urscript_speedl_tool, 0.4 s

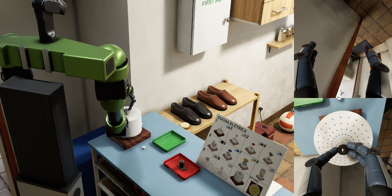R -138 1065 1762, -1 100 0, -79 -1 -61, 22, tips 0 -20 144, 12 18 145, -12 20 146. L -855 1017 1924, -21 88 43, -37 33 -87, 126, tips 0 75 145, 12 -74 147, -12 -74 147. Base. Camera 2129, -1 49 87, 100 2 0

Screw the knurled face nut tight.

speedl(in_tool([0.001, -0.001, -0.001, 0.00, -0.01, 1.08]), a=5) # right
rq_move(239) # right
set_thumb([0.000, -0.030, 0.010]) # right
set_index([0.000, 0.018, 0.005]) # right
set_middle([0.000, 0.027, 0.008]) # right
speedl(in_tool([0.000, 0.000, 0.000, 0.00, 0.00, 0.00]), a=5) # left
rq_move(0) # left
set_thumb([0.000, 0.000, 0.000]) # left
set_index([0.000, 0.000, 0.000]) # left
set_middle([0.000, 0.000, 0.000]) # left
set_base([0.000, 0.000, 0.000])
